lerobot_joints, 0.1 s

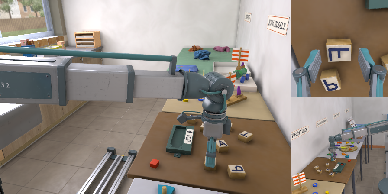R joints -24 83 135 109 0 -83 26, 690 283 726, 0 0 -100, 4 100 0, 60. Torso joints 550. Camera 664 -314 1152, -26 89 -36, 96 27 -4
{"j1.pos": -23.8, "j2.pos": 82.9, "j3.pos": 135.2, "j4.pos": 109.4, "j5.pos": 0.1, "j6.pos": -82.8, "j7.pos": 25.8, "grip.pos": 62, "t1.pos": 550.3}

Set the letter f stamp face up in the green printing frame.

{"j1.pos": -23.8, "j2.pos": 82.1, "j3.pos": 135.8, "j4.pos": 110.1, "j5.pos": 0.0, "j6.pos": -82.0, "j7.pos": 25.8, "grip.pos": 48, "t1.pos": 550.3}
